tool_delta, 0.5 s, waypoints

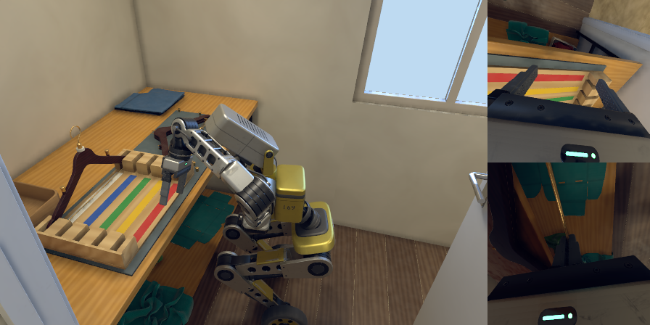R -275 1152 1376, -26 96 8, 92 27 -28, 4. L -215 664 812, -22 92 -33, -21 -37 -90, 110. Base. Camera 1166, 0 56 83, 100 0 0

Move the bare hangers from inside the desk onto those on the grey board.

R500502488500500500514 B500500500
